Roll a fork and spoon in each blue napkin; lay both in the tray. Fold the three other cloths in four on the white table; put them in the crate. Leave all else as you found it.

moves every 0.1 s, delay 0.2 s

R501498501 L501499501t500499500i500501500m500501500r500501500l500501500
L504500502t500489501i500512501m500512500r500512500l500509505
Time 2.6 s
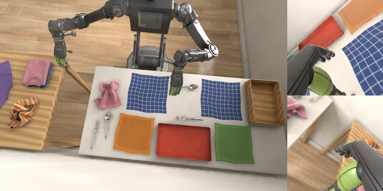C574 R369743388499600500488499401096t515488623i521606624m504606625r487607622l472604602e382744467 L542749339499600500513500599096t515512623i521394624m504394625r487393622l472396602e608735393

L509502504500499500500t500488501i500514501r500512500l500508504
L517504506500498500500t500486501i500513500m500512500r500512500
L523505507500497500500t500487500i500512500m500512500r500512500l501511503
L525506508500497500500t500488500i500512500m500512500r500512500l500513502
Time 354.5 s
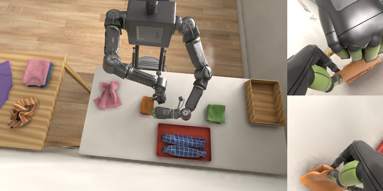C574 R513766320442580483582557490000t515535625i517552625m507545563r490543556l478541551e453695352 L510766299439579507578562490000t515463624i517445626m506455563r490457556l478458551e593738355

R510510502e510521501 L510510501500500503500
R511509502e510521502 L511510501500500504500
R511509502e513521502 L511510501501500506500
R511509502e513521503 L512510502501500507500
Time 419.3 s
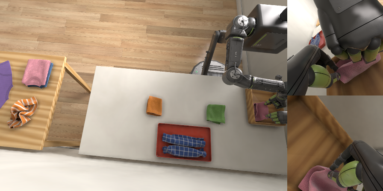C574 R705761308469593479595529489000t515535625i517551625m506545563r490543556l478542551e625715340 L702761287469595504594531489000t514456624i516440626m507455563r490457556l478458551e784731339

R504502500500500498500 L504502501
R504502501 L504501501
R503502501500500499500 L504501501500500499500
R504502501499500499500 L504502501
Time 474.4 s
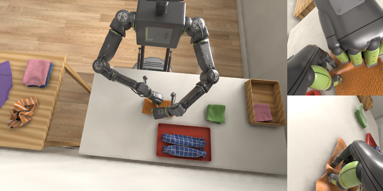C574 R519778319499597476600500497000t514534624i520554626m506544573r490540564l479539558e430728365 L519777299500600500600500497004t515461624i515428625m506456575r490460566l478461560e598729345

Rm500500497r500500497 Lt500494499
Rt507529487i506470483m500500497r500500497l500500498
Ri506469483m500500497r500500497l500500498
Rt506530487m500500497l500500498 Lt500496500
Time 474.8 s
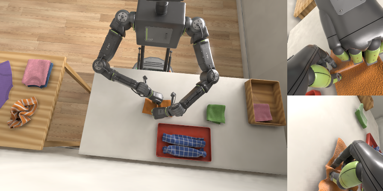C574 R519778319499597476600501497000t512536623i517553625m506544568r490540560l479539555e430728365 L519777299500600500600500497000t515457625i515428625m506456575r490460566l478461560e598729345

Rm500500497r500501498l500501498
Ri507468482m500500497l500501498 Lt500498499i500501500
Rt507531486m500501498r499501498 Lt501486494i502515497m500500498r500500499l501500499
Rm500501498r499501499l500501499 Lt503474488i504526492m500500497r500500497l501500497
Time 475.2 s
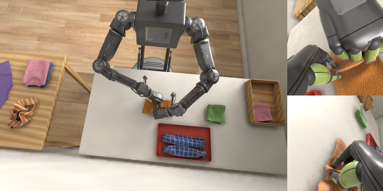C574 R519778319499597476600501497000t512536623i517553626m507544565r491541558l479540552e430728365 L519777299500600500600500497000t515456625i515428625m506456574r490460566l478461560e598729345

Ri507468482 L501503501t504468484i505533488m500500497
Rr500502499l500501499 L501502501t503471485m500500497r500500497l501500497
Lm500500497r500500497l501500498
L501501502m500500497l500500498
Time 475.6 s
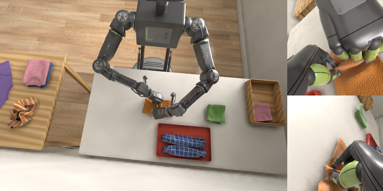C574 R519778319499597476600500497000t512536623i516552626m507545563r490542557l478541551e430728365 L519777298500600500600500497000t517450623i516431625m506456571r490460563l479461557e598729345

Lt502472485i503532488m500500497r500500497l500500498
Lm500500497l500500498
L500501501m500500497r500499497l500499498
Lm500500497l500499498
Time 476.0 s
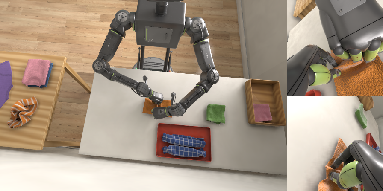C574 R519778319499597476600500497000t512536623i517552626m507545563r490543556l478542551e430728365 L519777299500600500600500497000t519450624i520431626m506456568r490460560l479461554e599729345

L500501502m500500497r500499498
Lm500499498l500499499
Lm500499498r499499499l500499499
hold
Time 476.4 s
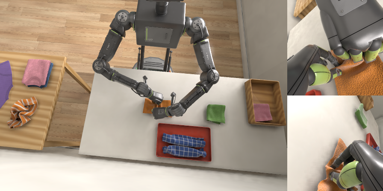C574 R519778319499597476600501497000t512536623i517552626m507545563r490543556l478542551e430728365 L519777299500600500600500497000t520450624i523431626m506456564r490459557l479460552e598729345

Lr500499499l500499499
Lr500499499
R499502500 L500500501500501500500
R499498500 L500495501
R499492500 L500490502r500499500
R498484501 L498483502
R496478502500500501500i507468482 L496479502500500501500
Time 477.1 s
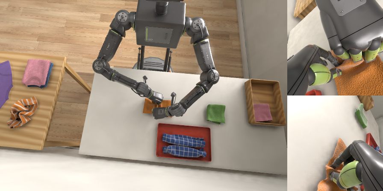C574 R518777319498597476600501497000t512536623i516552626m507545563r490543556l478542551e430727365 L519776298500600500600500497000t520450624i523431626m506455562r490458556l478458551e599728345

R494477503500500503500 L493478503500500504500
R492479503500500504500 L491479503500501505500
R491479503500500505500 L490480503500501505500
R489480503501500505500i507468482 L488481503500500505500
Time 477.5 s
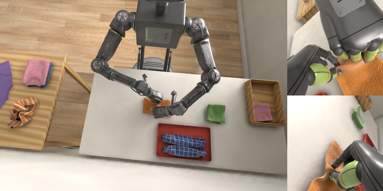C574 R517770320496597476600503497000t512535623i517552626m507545563r490543556l478542551e428723364 L517769299498600500600502497000t520450624i523431626m506455562r490457556l478458551e599726344

R487482503501500505500 L487483504501500505500
R486482503501500506500t507532486 L486483504501500506500
R486482504501500507500i507468482 L486483503501500507500
R486483504500500508500 L486484504500500507500
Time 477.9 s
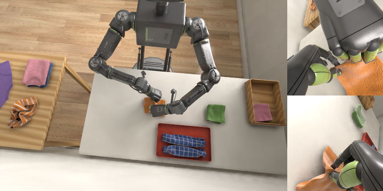C574 R512762321490597477599510497000t512535624i517552626m507545563r490543556l478542551e427718364 L512761300491600501599510496000t520450623i523431626m506455562r490457556l478458551e598725343

R485485504500500508500i507467482 L486485504500500508500
R485485504501500508500t507533485 L485485504501500508500t499473485e496500499
R484485504501500508500 L484486504501500507500
R485486504501500507500t507534485 L485487504501500507500
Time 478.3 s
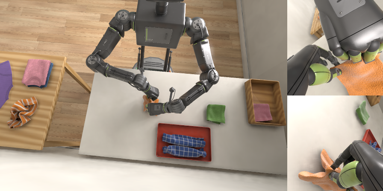C574 R505755322479595478598521496000t512535624i517551626m507545563r490543556l478542551e425711363 L506754302480598502598520496000t520449623i523431626m506455562r490457556l478458551e597726343

R488489503501500505500e499488500 L488489504500500506500i497532486
R493492502500500504500e499491500 L493492503500500504500
R497496502i507468481e501494499 L497496501i499533486
L499499501t504473485i504534486
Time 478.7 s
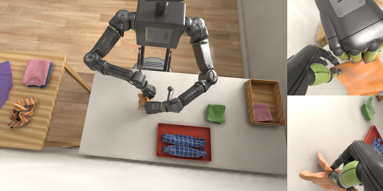C574 R499750324470593480595530497000t512534624i517551625m507545563r490543556l478542551e424706364 L499749303471596504595530497000t519449623i521430626m506455562r490457556l478458551e595726343

L500498501
R500498501
Lt505472485
hold
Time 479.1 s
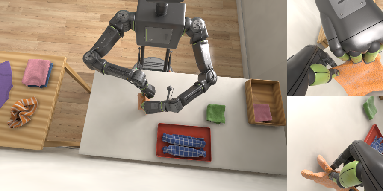C574 R498749324468593480595532497000t512535624i517551625m507545563r490543556l478542551e424704364 L498748303469595504595531497000t513448623i514430626m506455562r490457556l478458551e594726343

L500500500
L500501500
L500500501
hold
hold
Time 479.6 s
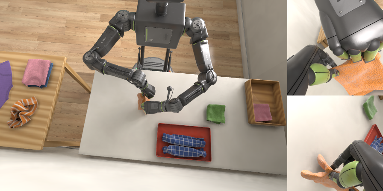C574 R498749324468593480595532497000t512535624i517551625m507545563r490543556l478542551e424704364 L498749303469595504595531497000t513448623i514430626m506454562r490457556l478458551e594727343

hold
R501500501501499504500 L501500501500500504500
R503502501501499508500 L502503501501500508500
R506505501501499511500 L505506500501500512500
R508509501501499514500 L508509500501500514500
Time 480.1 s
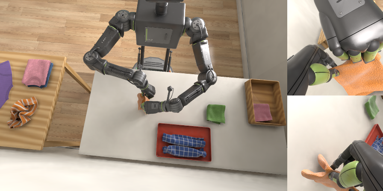C574 R498749324465592480594535498000t512535624i517551625m507545563r490543556l478542551e425704363 L498749303466594504594534497000t513448623i514430626m506454562r490457556l478458551e595727343

R511512501501500512500 L511512499501499512500
R514514501501500509500 L513514499501500509500
R517512500501500506500 L516512499500500506500
R519509500 L519509500500500504500
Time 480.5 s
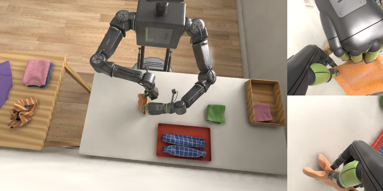C574 R502754323449584482585552499000t512534624i517551625m507545563r490543556l478542551e437702357 L502754302449586506586551498000t514448623i514430626m506454562r490457556l478458551e599738349

R520506500500500502500 L520505500
R521504500 L520503499500500501500e510499506
R521503500500499501500 L521503499500500501500e510498505
R521504500500499501500 L521504499501500502500
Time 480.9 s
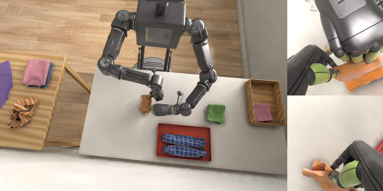C574 R510757322445582483583555499000t512534624i517550625m507545563r490543556l478542551e447703353 L511757302445584506584555498000t514448623i514430626m506454562r490457556l478458551e604741353

R521505500500500501500 L520505499
R520505499500500501500 L520505498500500501500
R519507499500500501500 L519506499500500501500
R518509500500500501500 L517508499500500501500t505472485
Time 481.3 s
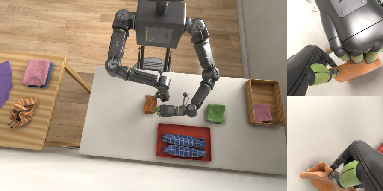C574 R519759321444581483582557499000t512534624i517550625m507545563r490543556l478542551e454704352 L519759301444582507583556499000t514448623i514430626m506454562r490457556l478458551e607741355

R514508501 L514507500500500501500
R509505501 L510505500
R504502501
L500500501
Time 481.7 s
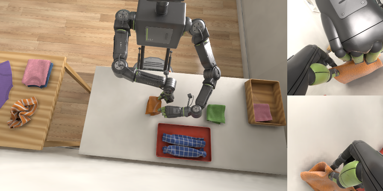C574 R526763321443580483582558499000t512534624i517550625m507545563r490543556l478542551e464706351 L527763300442581507581558499000t514448623i514431626m506454562r490457556l478458551e610743358

hold
hold
R500499501500500501500
R502502501 L502502500
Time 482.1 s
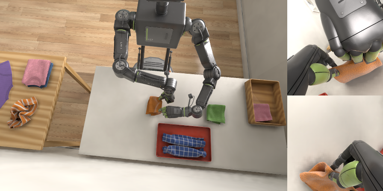C574 R526763321443581483582558499000t512534624i517550625m507545563r490543556l478542551e464706351 L527763300442581507582558499000t514448623i514431626m506454562r490457556l478458551e610743358

R505505501 L505505500
R508510501499500500500 L508509500
R510512500 L510511500
R511513500 L511513500501500500500
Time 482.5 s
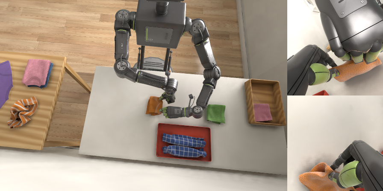C574 R528765320442580483581558499000t512534624i517550625m507545563r490543556l478542551e466707351 L528765299442582507582558499000t514448623i514431626m506454562r490457556l478458551e610743358

R511514500 L511513500
R511514501 L510513500
R510513501e514515503 L510513501500500499500
R508511501e509515504 L508511501
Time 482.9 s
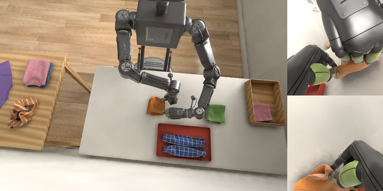C574 R533772320442580483581558499000t512534624i517550625m507545563r490543556l478542551e471710351 L533771299442581507582558499000t514448623i514431626m506454562r490457556l478458551e611745360

R506507500 L506507500
R503503501 L503503500
L500500501
hold
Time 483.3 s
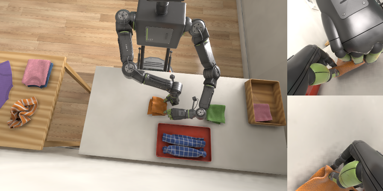C574 R537776319442580483581558499000t512534624i517550625m507545563r490543556l478542551e476715352 L537776298443582507582557499000t514449623i514431626m506454562r490457556l478458551e611746361

R499499501
Ri507469482 Lt505472485
R500498501t505523491i504480490m500500503r500499502l500499501 L500497501t504486493i505525492m500500502r500501502l500501501
R500496501500500499500t504501498i500507500m500499506r500499504l501498505 L500496501t502512501i502508498m500502506r500502506l501502505
R500495501t503486500i498522501m500499510r500498508l501498507 L500495501499500499500t501526502i500496500m500504509r500502505l501502507
R499495501499500499500t503483500i498524500m500499508r500499505l501499506 L499495501t500527501i498492500m500501509r500502507l501502506
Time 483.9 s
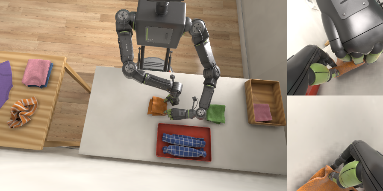C574 R537776319442580483581558499000t512534624i517551625m507545564r490542557l478541551e476715352 L537776298443582507582557499000t515450623i516431626m506454563r490458557l478459551e611746361

R499496501499500499500t502483500i499521498 L499496501500500499500t500527498i499489500m500501504r500501505l500501504
R499496500500500498500t501493500i500508499m500500502r500500502l500500502 L500496501t500513499i500496500m500500502r500501503
R500496500t500499500i500501500 L500496501500500499500t500504500m500499502r500500502
R500495501i500498501r500500502 L500495501m500499502r500500501
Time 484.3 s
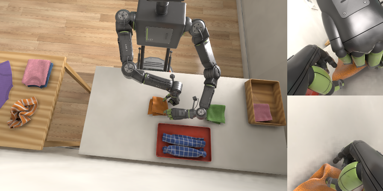C574 R537775319444581482582557499025t515519624i515575625m507543573r490541563l479539558e475715352 L537774298444583507583556499022t515478625i515425626m506457572r490460565l479461558e612745360

R500495501500500499500 L500495501e503496498
R500495501i500499500r500499501 L500495501500500499500
R499496501 L499496501
R499495501499499499500 L499495501499500499500
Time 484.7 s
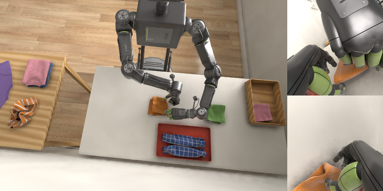C574 R537773319445582482583556499027t515518624i515576626m507543574r490541565l479539559e474714352 L537773298445583507583556499027t515482625i515424626m506456574r490460566l478461559e613744360

R499493501499500497500 L499494501499500497500
R498490502499500494500 L499491501499500495500
R497487502499500491500 L498486501499500492500
R497484502499500489500 L497482500499499489500
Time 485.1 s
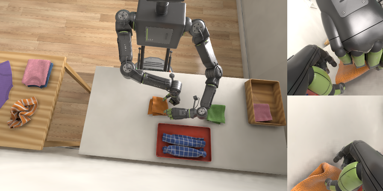C574 R537771319447583481584554499027t515518624i515575625m507543574r490540566l479539559e473714352 L538771298447584506585553498026t515482625i515424626m506456574r490460566l478461559e614743360

R497483503499500489500 L497481500499500488500
R497483503500500489500 L498483500499500489500
R498486502500500491500 L498485500499500491500
R498490502499500494500 L498489501499500493500
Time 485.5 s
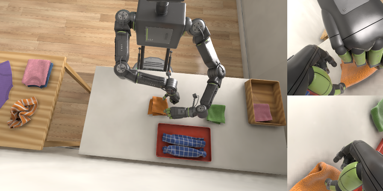C574 R537765320462590479592539498027t515518624i515575625m507543574r490540566l479539559e462714352 L537765298461592504592539498026t515482625i515424626m506456574r490460566l478461559e615735356

R499494502499500496500
R499497501
hold
hold
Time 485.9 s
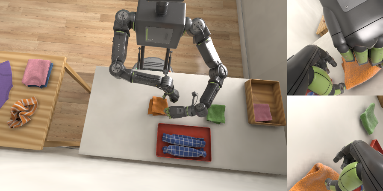C574 R537761320469593479595531498027t515518624i515575625m507543574r490540566l479539559e458714352 L537761298469595503595531497026t515482625i515424626m506456574r490460566l478461559e615733354

L499498501
hold
L498498501
L497497502
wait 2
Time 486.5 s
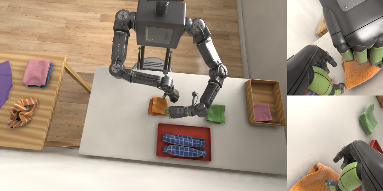C574 R537761320469593479595531498027t515518624i515575625m507543574r490540566l479539559e458714352 L537761298469595503595531497026t515482625i515424626m506456574r490460566l478461559e615733354

hold
R499502501t500502500i500498500 L500502501500499499500t500497500i500503500
R498505501499499498500t501511499i501489498m500500498r500500499l500500499 L500505502t500490498i500509498m500500498r500499498l501500499
R497509501498497497500t500505500i500495500m499500500r499500500l501500500 L500509503499498498500t500495499i500505499m500500499r500500499l501500500
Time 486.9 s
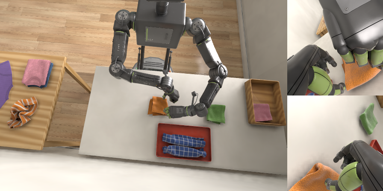C574 R537762320469593479595531498026t515518624i515575625m507543574r490540566l479539559e458715352 L537761298469595503595531498026t515481625i515425626m506456574r490460566l478461559e615733354

R497511502497497496500t501513498i501487498m500500498r500501498l500500498 L499511504498497497500t500501500i500499500m500500501r500500501
R497512502497497496500t499496501i499505501m500500501r500500501l500500501 L499511503499497497500r500500501l500500501
R497512502497497497500 L500512503499498498500m500500501
R497512502i499508501 L500513502499498498500e502501502
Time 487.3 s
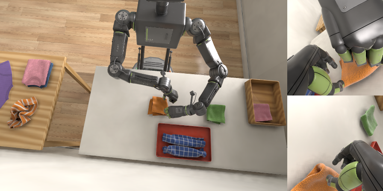C574 R537766320474593475596527500011t516528623i516564624m506543573r490540565l479539558e456718353 L537765299472596501596528500020t515477624i515428625m506457574r490460566l479461559e616734356

R498511501t500497500 L499512502
R498509501 L498508501
R498507501e501501500 L498507501
L499503501
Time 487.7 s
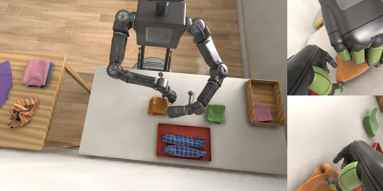C574 R536771320476593472597525502022t515521624i515573625m506543574r490540566l478539560e453721354 L537771299474597500597526502022t515479624i515427625m506457574r490460566l479461560e617735357

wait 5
L500499501
hold
hold
L499499501
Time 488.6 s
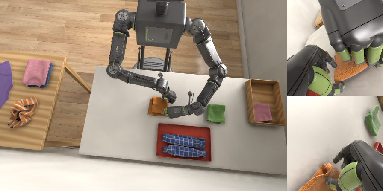C574 R536773320476593472597525502022t515521624i515573625m506543574r490540566l478539560e453721355 L537773299474597500597526502022t515479624i515427625m506457574r490460566l479461560e617736357

hold
R499500501 L499500501
R499501500500500499500 L499501501
R499501500 L498501501500501501500
R499501500 L498501501
R499501501 L499501501
R499501501 L499501501
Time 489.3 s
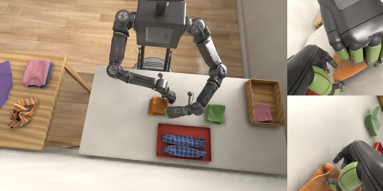C574 R536773320477593472597524502022t515521624i515573625m506543574r490540566l478539560e453722355 L537773299474596500596526502022t515479624i515427625m506457574r490460566l479461560e616736357

R499501501 L498501501
R498501500 L498501501
R498501500 L498502501
R499501500
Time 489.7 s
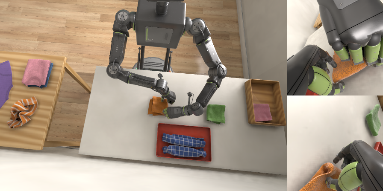C574 R535774320477593472597524502022t515521624i515573625m506543574r490540566l478539560e453723355 L536775299473596500596527501022t515479624i515427625m506457574r490460566l479461560e616737357

R499501501 L499501501
R499501501 L499501501
R499501501 L498502501
R499501500 L498502501
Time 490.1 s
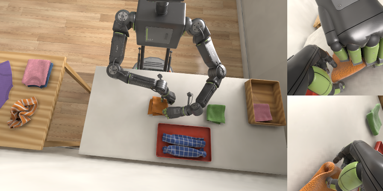C574 R535775319477593472597524502022t515521624i515573625m506543574r490540566l478539560e452723355 L536776299473596500596527501022t515479624i515427625m506457574r490460566l479461560e616737357

R499502500
R498502500 L499501501
L499501501
hold
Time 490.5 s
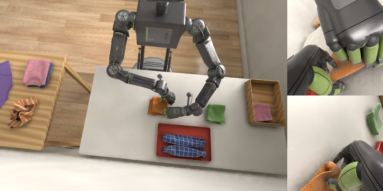C574 R535776319477593472597524502022t515521624i515573625m506543574r490540566l478539560e453723355 L536777299473596500596527501022t515479624i515427625m506457574r490460566l479461560e615738357

Li499500500
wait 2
Rt500505500i500495500 Lt500495500i500504500
L499500501499499499500
R500499501499499500500t500505500i500495500 Li500504500
Rt500504500i500495500 Lt500496500i500504500
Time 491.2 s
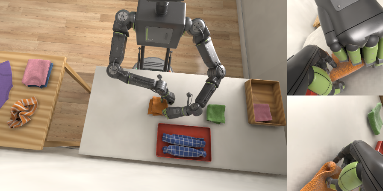C574 R535777319477593472597524502021t515522624i515572625m506543574r490540566l478539560e452724355 L536777299473596500596527501021t515478624i515428625m506457574r490460566l479461560e615738357

Rt500504500i500495500 Li500505500
R499500501t500504500i500494500 Lt500497500i500505500
Rt500505500i500494500 Lt499497500i500506500
R499501501t500505500i501494500 L499500501t499496500i500506500
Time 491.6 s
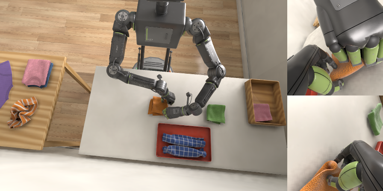C574 R535777319477593471597525503013t515526624i515566626m506543574r490540566l478539560e452724355 L536777299474596499596526502014t515473624i515431625m506457574r490460566l479461560e615738357

R499501501t500506500i501493500 Li501507500
Rt500507500i501493500 Lt500496500i501508499
Rt501508499i501492499 L500501501t500496500i501509499
Rt501504499i501490498 Lt500496500i500504499
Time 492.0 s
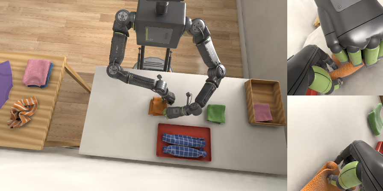C574 R535777319477593471597524503008t514529625i516560626m506543574r490540566l478539560e452724355 L536777299474596499596526502008t515469624i515434626m506457574r490460566l479461560e615738357

R499500500t501508498 Lt500495500
Rt502517495i503485494m500500498r500500498l501500498 Lt500494500
Rt503525492i504478491m500500497r500500497 Lt500494499
Rt503527490i504477489m500500497r500500497l501500497 Lt500493499
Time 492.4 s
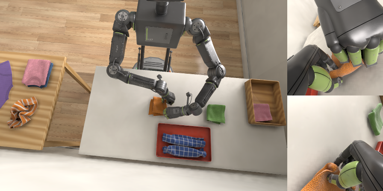C574 R535777319477593471597525503005t514529625i516556627m506543574r490540566l478539560e452724355 L536777299474596499596526502005t515467625i515436626m506457574r490460566l479461560e615738358

Rm500500497r500500497 Lt500494498i501507498
Rm500500497r500500497l501500497 L499500501t501487496i502515496m500500498r500500498l500500498
Rm500500497r500500497 Lt502479492i504522492m500500497r500500497
Rm500500497r500500497l500500498 Lt502479491i504523491m500500497l501500497
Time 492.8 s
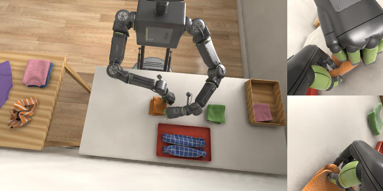C574 R535777319477593471597525503001t515532625i517553626m506543570r490540562l479539556e452724355 L536777299474596499596526502002t515463625i515436626m506457574r490460566l479461560e615738358

Rm500500497r500500497l500500498 Lm500500497r500500497
Rm500500497l500500498 Lm500500497r500500497l501499497
Rm500500497r500501498l500501498 Lm500500497r500500497
Rm500501498 Lm500500497r500500497l500500498
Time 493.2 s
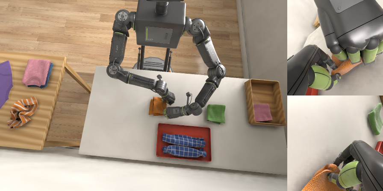C574 R535777319477593471597525503001t515532625i517553626m506543566r490540559l479539554e452724355 L536777299474596499596526502000t515458623i515439625m506456571r490460563l479461557e615738357

Rm500501498l500501499 Lm500500497r500500497l500500498
R499498501m500501499r499501499l500501499 L500499501m500500497l500500498
R499495501 L500496501m500500497r499499498l500499498
R499490501r500501499l500501499 L499490501m500500497
